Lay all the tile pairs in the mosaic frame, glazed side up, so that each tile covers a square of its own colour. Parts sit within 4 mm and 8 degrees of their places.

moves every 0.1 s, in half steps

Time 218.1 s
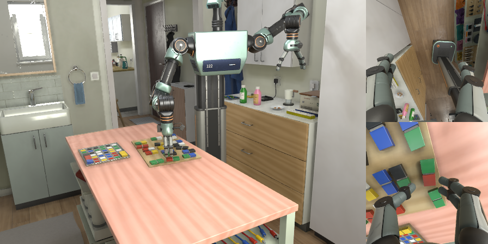C515 R483625596500600501513501401046t500468646i512531647m488531647e468576673 L647539676500600500402500478126t500575645i512426647m488426647e678466747

R520506499
R502502502498498498500
hold
R496498502500500500500
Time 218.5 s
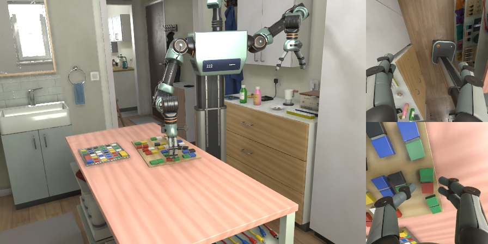C515 R485626596501600500516500401046t500468646i512531647m488531647e470577673 L646539676500600500402500478126t500575645i512426647m488426647e678466747

hold
hold
R502512500t500505500i500496500m500495500
R502522500500498500500i500495500
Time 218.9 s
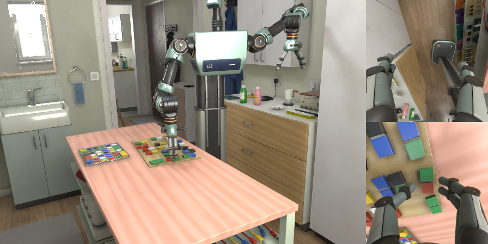C515 R486626595500600500516500401045t500469646i512531647m488530647e471577673 L647539676500600500402500478126t500575645i512426647m488426647e678466747

R500524502t500505500i500495500m500495500
R500516502t500505500i500495500m500495500
R500508502t500505500i500495500m500495500
Rt500505500i500495500m500495500
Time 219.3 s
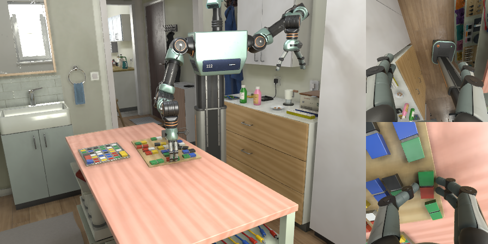C515 R486630595500600500517500401032t500475646i512525647m488524647e472578673 L646539676500600500402500478126t500575645i512426647m488426647e678466747

Rt500505500i500495500m500495500
Rt500505500i500495500m500495500
Rt500502499i500499499m500498499
Rt500505498i500497499m500496499
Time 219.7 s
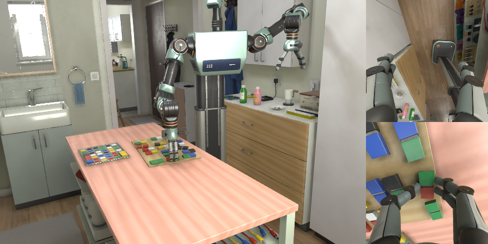C515 R486630595500600500517500401027t500478646i512522647m488521647e472578674 L646539676500600500402500478126t500575645i512426647m488426647e678466747

R498492502t500508497i500495498m500494498
R498484502t500510497i500493498m500493498
R496476502
R486472505498498500500i500493498m500492497
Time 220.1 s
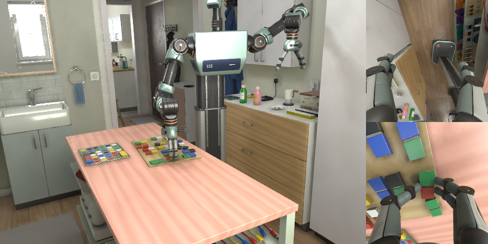C515 R485627595500600500517500401026t500479645i512522646m488521647e471578673 L646539676500600500402500478126t500575645i512426647m488426647e678466747

R457472509498496500500
R425476517500492500500m500492498
R392482521500488500500
R374492526500484498500
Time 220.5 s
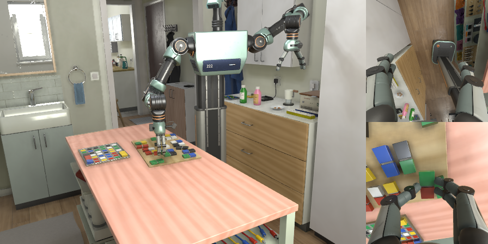C515 R468623599500600500524500403025t500479645i512522646m488521647e456572676 L647539676500600500402500478126t500575645i512426647m488426647e678466747

R370498526500484498500
R370498528500486500500
R368498528498484500500
R372498528496484498500
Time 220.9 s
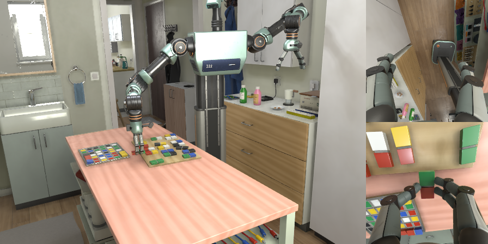C515 R441624604501600499535499406025t500479645i512522646m488521647e435556683 L646539676500600500402500478126t500575645i512426647m488426647e678466747

R372500528494484498500
R374500526494486498500
R392502523496488498500
R421502517498490500500
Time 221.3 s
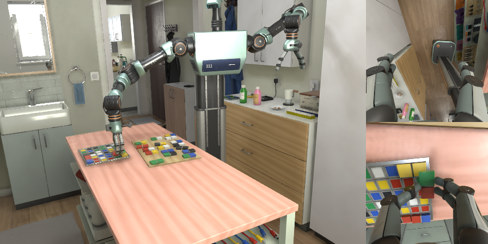C515 R416624609503600496544495410025t500479645i512522646m488521647e425541686 L646539676500600500402500478126t500575645i512426647m488426647e678466747

R453502511
R482500507
hold
hold
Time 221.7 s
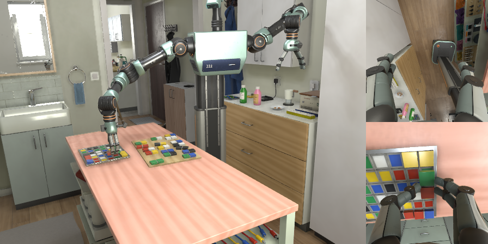C515 R412625609503600496545495411025t500479645i512522646m488521647e424540686 L646539676500600500402500478126t500575645i512426647m488426647e678466747

hold
R504510502498498500500
R504522500
R504522500500498500500
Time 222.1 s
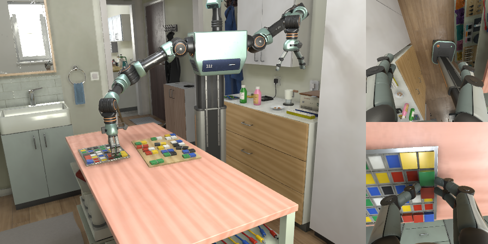C515 R412628609503600495546494411025t500479645i512522646m488521647e425542686 L646539676500600500402500478126t500575645i512426647m488426647e678466747

R504514500
R502508502
hold
hold
hold
